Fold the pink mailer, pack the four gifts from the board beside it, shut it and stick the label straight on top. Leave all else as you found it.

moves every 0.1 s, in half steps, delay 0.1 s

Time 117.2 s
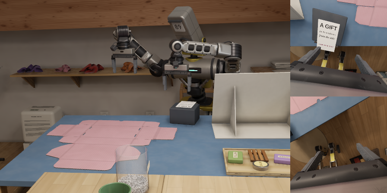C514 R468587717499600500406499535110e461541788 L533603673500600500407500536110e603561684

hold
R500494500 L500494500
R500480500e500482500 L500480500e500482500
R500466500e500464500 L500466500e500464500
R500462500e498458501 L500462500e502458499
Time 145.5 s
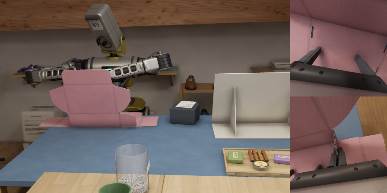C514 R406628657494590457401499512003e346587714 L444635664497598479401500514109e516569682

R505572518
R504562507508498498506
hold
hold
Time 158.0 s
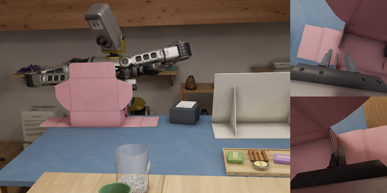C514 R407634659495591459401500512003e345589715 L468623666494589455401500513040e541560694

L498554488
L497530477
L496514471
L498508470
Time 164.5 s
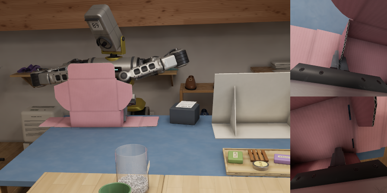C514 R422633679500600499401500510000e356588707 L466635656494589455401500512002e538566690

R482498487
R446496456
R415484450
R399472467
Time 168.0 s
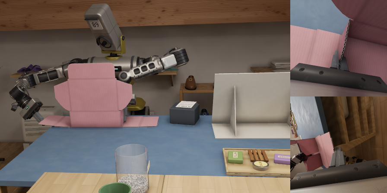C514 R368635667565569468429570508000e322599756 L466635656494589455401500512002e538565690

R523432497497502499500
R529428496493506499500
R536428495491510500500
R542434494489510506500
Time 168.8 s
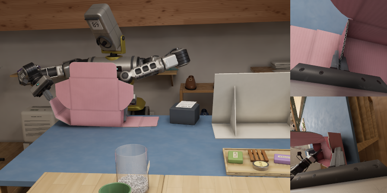C514 R385608666553571454422563508003e323593748 L466634656492589454401497513003e539565691

R561476491492508520532
R557494493491508518500
R555504494492506515521e522490452 L503516501502500499500
R546514494498502517500e523486454
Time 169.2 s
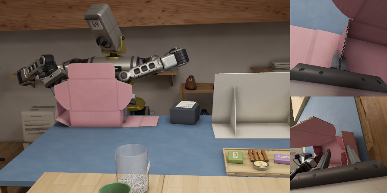C514 R398603664539575446415551510066e328590736 L466634656494589454401500512002e538565690

R536522495500500522500e529488451
R534526496503500528500e537492442
R536528495506500533500e545486436
R533530494505500536500e551482437
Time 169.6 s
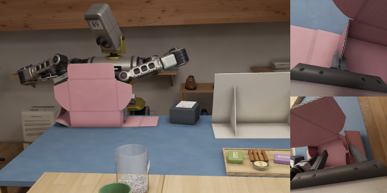C514 R406608663524581446407534511072e336588724 L466634656494589454401500512002e538565690

R529534494503500537500
R523540497505500536500
R517538498504500534492
R508538498503500523500
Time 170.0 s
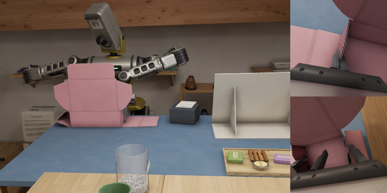C514 R412615663501586449401508511072e347585713 L466634656494589454401500512002e538564690

R502546499503500510484
R495558498
R489550497501498497490
R482536500
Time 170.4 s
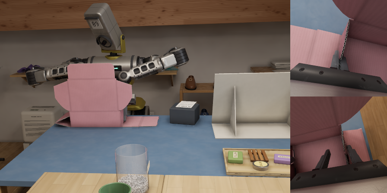C514 R412624663493586450401499512045e347588713 L466634656494589454401500512002e538564690

R479532502502500499494
R485528501
R496526500500500500500
R499520498
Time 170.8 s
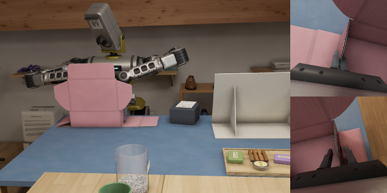C514 R409630663494586450401500511038e345591715 L466634656494589454401500512002e538564690

R499512498500500500490
R497508499
R497504499502500499483
R496502500
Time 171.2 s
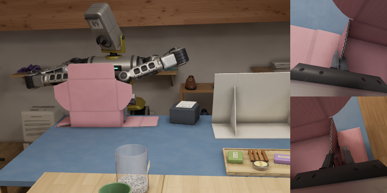C514 R407630663493586449401499512022e344591716 L466634656494589454401500512002e538564690

R498504501
R496504502503498496482
hold
R498506501501500497500
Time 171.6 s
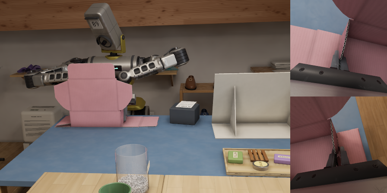C514 R407630663494586449401499511003e344591716 L466634656494589454401500512002e538564690

R500504500
R500502500
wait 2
R500502500503500501511
hold
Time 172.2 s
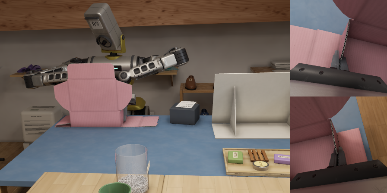C514 R407630663494586449401500512003e344591716 L466634656494589454401500512002e538564690

R497502499
hold
R493494499500500500500
R494462501501500493500
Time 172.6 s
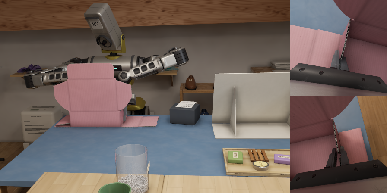C514 R408630663495586450401501511013e343591716 L466634656494589454401500512002e537564690

R493430504504502487500
R491412505504500482500
R488414506505500479500
R469422509505500479500
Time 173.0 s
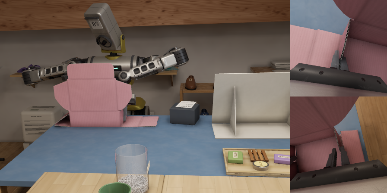C514 R406615665505587452401511511014e339585720 L466634656494589454401500513002e538564690

R461434511505498484500
R474462507502498490500
hold
R499502498
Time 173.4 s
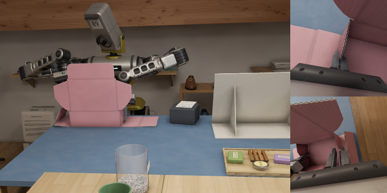C514 R400604667514588454403521510014e335582726 L466634656494589454401500513002e538564690

hold
R493502499500502496513
R464508501500500475500
R434512503500498453525
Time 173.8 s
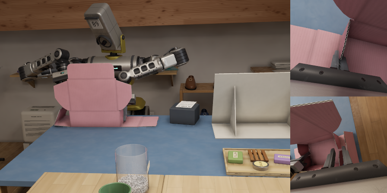C514 R397604667520586454405528511027e331585731 L466634656494589454401499513002e538564690

R423516504497498443500
R434520503497498443517
R454534499498498445500
R473550496497500447500 L504514500501500502500
